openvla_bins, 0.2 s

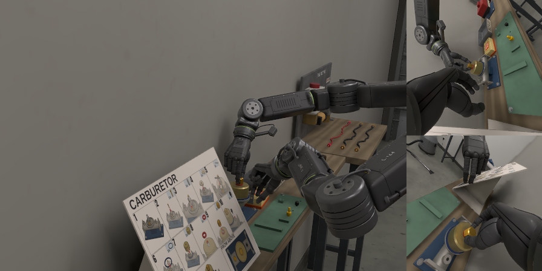R 106 124 1594, -5 96 27, -38 23 -90, 9, tips 13 24 105, 13 55 106, 5 36 62, -8 34 55, -17 33 50. L 144 158 1437, -50 82 30, 12 40 -91, 26, tips 12 -20 104, 20 -59 105, 5 -59 105, -8 -34 55, -18 -33 50. Base. Camera 661, 5 -96 -27

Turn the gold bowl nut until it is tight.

128 128 128 126 163 138 15 128 129 127 128 126 128 128 128 128 128 128 128 128 128 128 128 128 128 128 128 128 82 128 128 128 128 128 128 128 128 128 128 128 128 128 128 128 128 128 128
